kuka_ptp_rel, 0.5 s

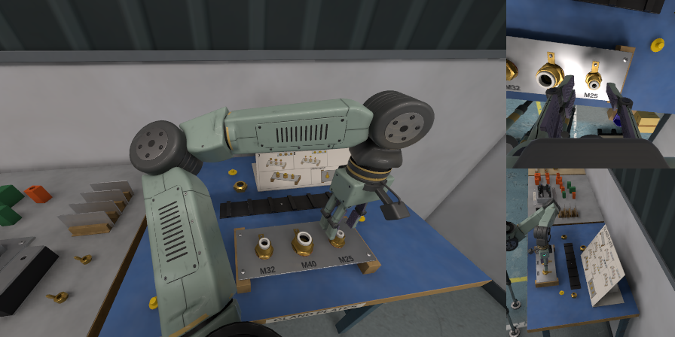R joints -25 115 61 122 53 98 67, 456 -243 992, 0 -1 -100, 12 -99 1, 53. Torso joints 577. Base. Camera 243 -12 1323, 81 -11 -58, -13 -99 0

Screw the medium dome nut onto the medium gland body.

PTP_REL {A1 -19.80, A2 -1.46, A3 -3.16, A4 3.75, A5 -1.16, A6 1.12, A7 -15.64}
